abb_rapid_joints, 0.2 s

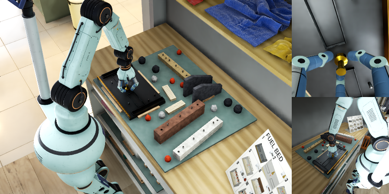R joints -22 27 129 -6 19 -105, 338 143 46, 0 0 -100, -67 74 0, 32, tips 0 -24 146, 21 12 146, -21 12 146. Torso joints 309. Base. Camera -273 -1142 1436, 34 61 -72, 85 -53 -5
MoveAbsJ [-22.0,27.5,129.1,-5.6,18.5,-105.0], vmax, fine, tool0;
g_MoveTo 32.0;
Set_thumb [0.0,-23.8,146.4];
Set_index [20.8,11.9,146.4];
Set_middle [-20.8,12.3,146.2];
Set_torso [309.0];
Set_base [0.0,0.0,0.0];

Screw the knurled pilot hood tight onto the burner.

MoveAbsJ [-22.0,27.8,129.0,-5.7,18.2,-104.9], vmax, fine, tool0;
g_MoveTo 23.3;
Set_thumb [0.0,-18.9,146.4];
Set_index [16.8,10.0,146.4];
Set_middle [-17.8,10.3,146.2];
Set_base [0.1,0.0,0.0];
